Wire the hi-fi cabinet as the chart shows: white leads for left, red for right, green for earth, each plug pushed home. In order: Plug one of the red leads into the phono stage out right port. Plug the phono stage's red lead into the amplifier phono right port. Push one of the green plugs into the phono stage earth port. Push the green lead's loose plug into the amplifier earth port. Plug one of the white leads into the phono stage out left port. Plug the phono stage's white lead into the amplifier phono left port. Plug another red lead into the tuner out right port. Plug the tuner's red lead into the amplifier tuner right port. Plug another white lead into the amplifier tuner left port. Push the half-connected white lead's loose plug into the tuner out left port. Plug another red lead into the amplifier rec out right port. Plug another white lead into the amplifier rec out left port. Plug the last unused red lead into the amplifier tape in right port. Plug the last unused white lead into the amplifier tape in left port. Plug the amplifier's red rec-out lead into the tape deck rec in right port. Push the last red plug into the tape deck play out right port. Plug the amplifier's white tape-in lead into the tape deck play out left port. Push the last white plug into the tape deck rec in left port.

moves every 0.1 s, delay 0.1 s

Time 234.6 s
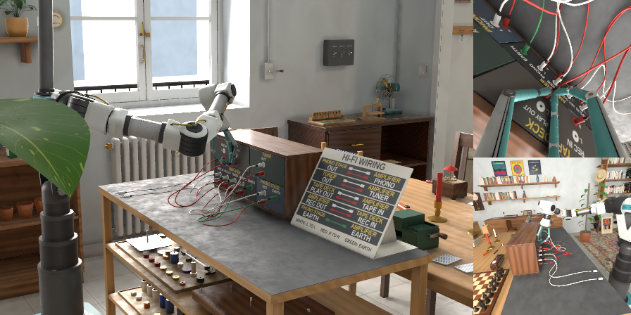C512 R496641887529595516431509572004t500491696i506507697m498507697e463600792

R504499503502500497500
hold
hold
hold
R502499502
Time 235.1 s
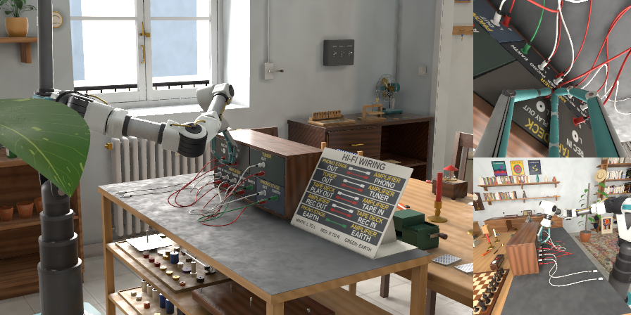C512 R496641887531594517431510572005t500491696i507508697m499507697e462600791

R500499501
R498499499
R496499498
hold
hold
Rt500521492i475481486m523481485
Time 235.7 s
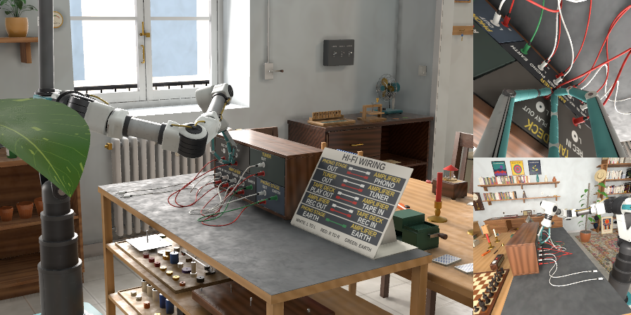C512 R495641886532593518431510572004t500491696i505507697m498507697e462600789

Rt500519493i478484488m520483487
Rt500522492i474481486m524481485
Rt500526489i470479482m528479482
Rt500529487i466477479m531477478
hold
R497498499m531477479
Rt500528488
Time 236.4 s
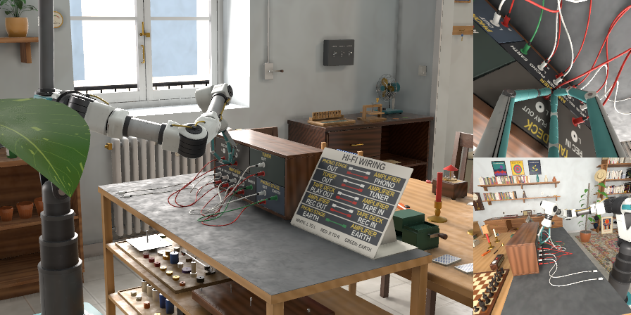C512 R495641886532593518431510572003t500491696i505507697m497507697e462600789

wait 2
R497499499t500514495i483488492m517488491
Rt500499500i500500501m501500500
Ri501501500m499501500
Rt500498500i502501500m499501500
Rm500501499
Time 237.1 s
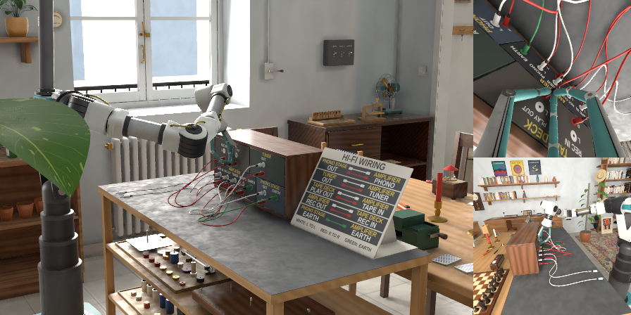C512 R495641886532593518431510572006t500490697i505507698m495507698e462600789

Rt500499500
R497496499
R495491498
R490483496500498500500i501499500
R483476494500494500500t500499501i503500501m496501501
R472471493500484500500t500498502i505501501m493501501
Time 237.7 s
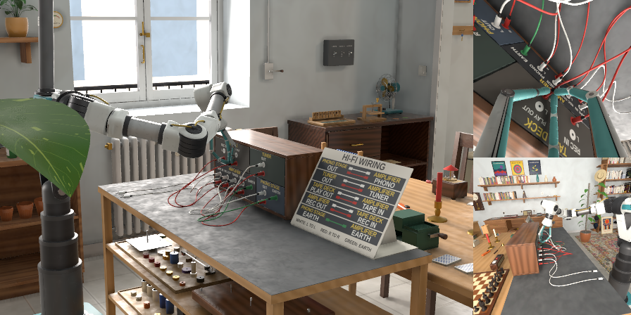C512 R494639885532593518431510572008t500489696i507508697m495508697e462600788

R458467494500469500500t500497502i506501501m493500501
R444468496500455501500t500497501i504500501m495500501
R434472501500445501500t500498501i503500501
R428479506500440501500t500498501
R425487511500437501500
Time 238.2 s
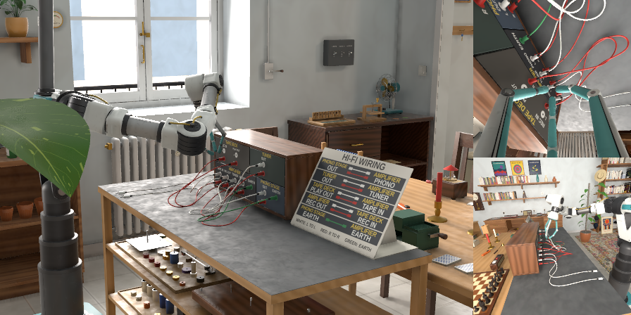C512 R477628884521593529408509537019t500484699i513508699m486508699e462597782

R424494515500436501500
R423500518500435501500
R423505521500435501500
R422509523500435501500
R422514525500436501500
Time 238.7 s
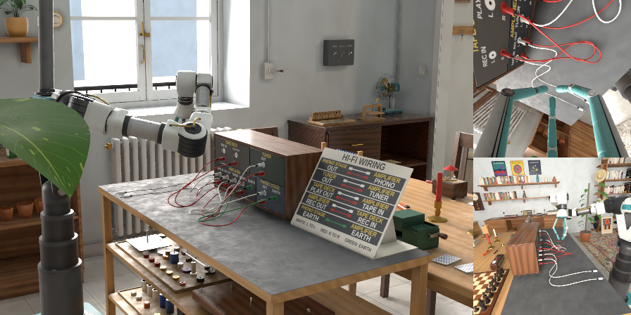C512 R446626890491593535412509454020t500483700i514508699m486508699e462600788

R422518526500436501500e496510557
R422523528500436501500e494504562
R423527528500435501500e492497566
R423534529500435501500e487496571
R424540529500436500500e481495576
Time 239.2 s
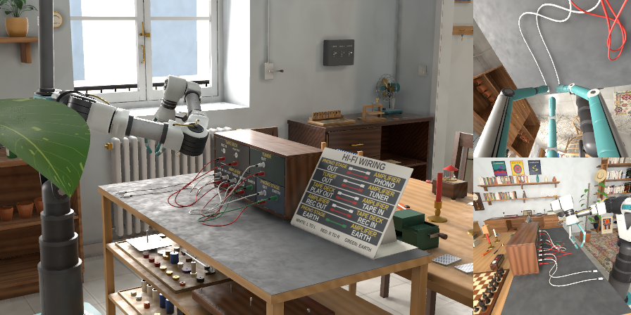C512 R414633899467593514478507403020t500483700i514508699m486508699e461603812

R429545526500439500500e477496573
R438548522500446500500e473501566
R451549517500458500500
R464548512501473500500
R475543507501486500500
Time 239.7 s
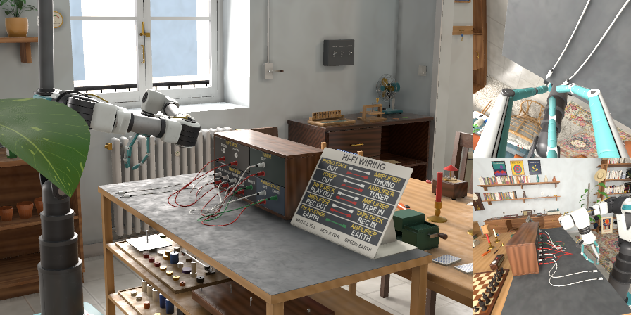C512 R388651907467593485554506416020t500483700i514508699m486508699e452602840

R485534503
R491523500
R495514499
R496508499
hold
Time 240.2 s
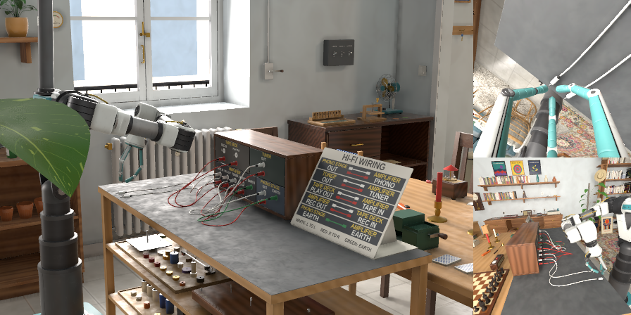C512 R382664908468593482564507423020t500483700i514508699m486508699e447608844

R498501499
hold
hold
hold
R500515502
R501530503
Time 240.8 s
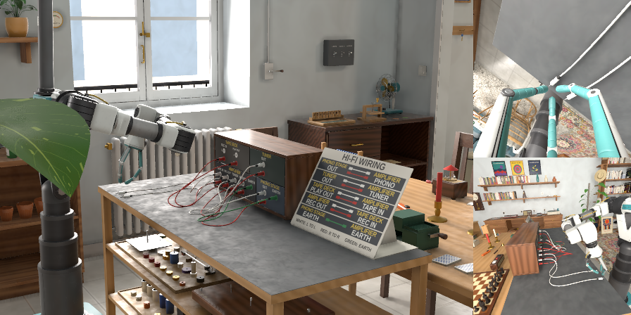C512 R382665908469593482564507423020t500483700i514508699m486508699e447608844

R501538503
R500534502
R499522501
hold
R499505500
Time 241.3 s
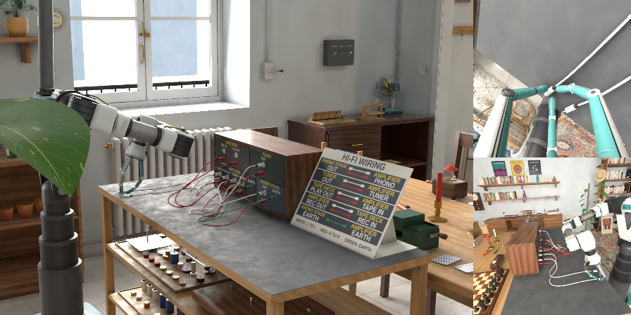C512 R382676909468593482564507423019t500483700i512508698m486508699e446613843

Ri505501503
hold
Ri507502504
Ri509502504
Rt500504500i504500503m502498500
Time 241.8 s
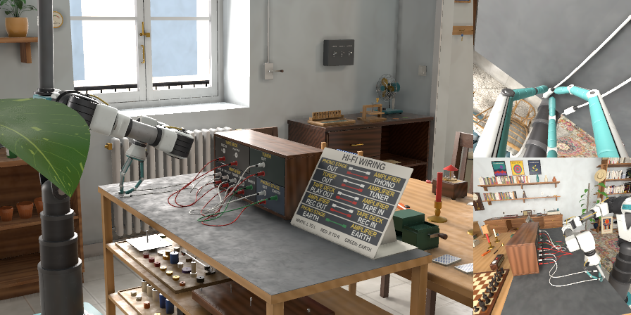C512 R383677909469593483564507423017t500483700i510507697m486508699e446613843

Rt500505500i501499503m503498501
Rt500505500
Rt500499500i500499502m504498500
Rt500510496i494495498m511494495
Rt500523490i480487490m525485487
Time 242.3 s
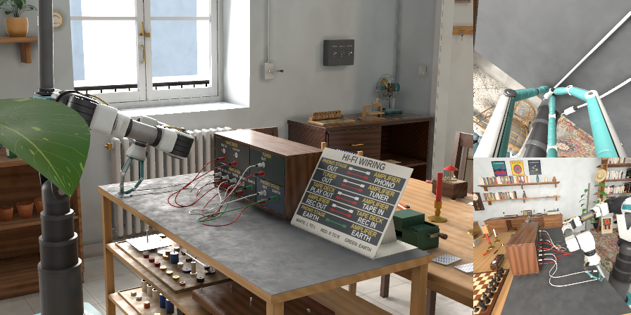C512 R383677909469593483564507423011t500485700i507506698m490506700e446613843

Rt500534484i468479481m534479479
Rt500534484i467477479m532477480
R498499499
R499494499t500531486i468476480m530475481
R499487499500502500500i469475480
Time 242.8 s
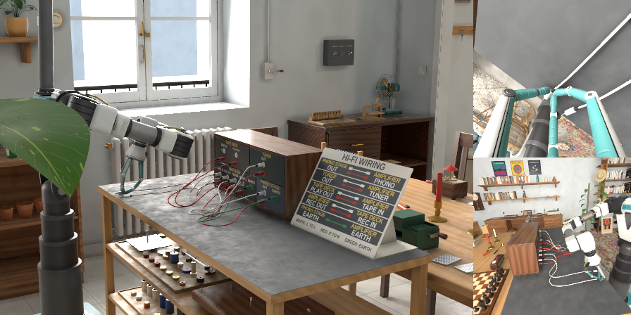C512 R382677909468593483564507423005t500489698i504506696m495507697e446614843

R502478498500507500500t500527489i475478485m525478485
R507471495500516500500t500522492i482481489m519481489
R517464490500530500500
R528459484500544500500t500523491
R540458478500554500500i482481489
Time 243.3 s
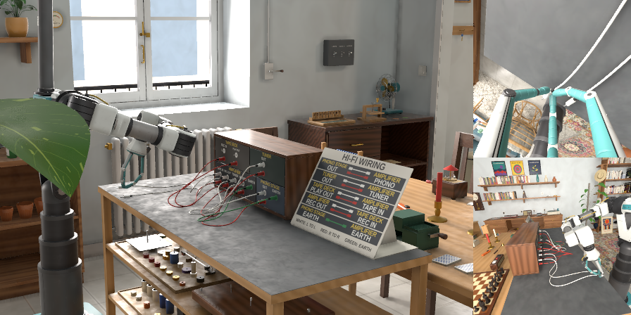C512 R384669908466593487552507415005t500488698i503505696m494505697e449611838

R547459474500560500500
R552461471500562501500
R555463470499563501500t500524490i482480488m518481489
R558466470499563501500t500527489i479478487m521479488
R560468471499563500500t500531487i476476484m525477485
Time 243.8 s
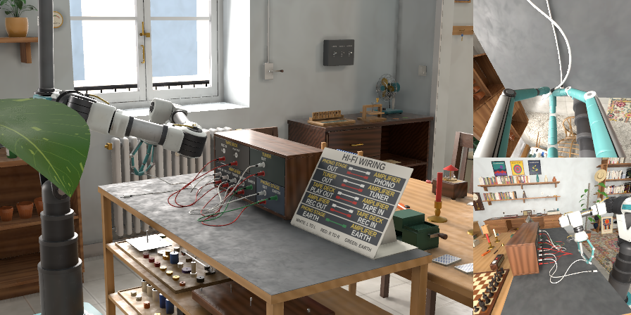C512 R403654900467593515477508403005t500488698i503505696m494505697e460605809

R562470471500563500500t500534484i472474480m529475481
R563471472500564500500t500535484
R565473473500564500500t500533485
R567474475499564500500i469479480m535478478
R569476477499563500500
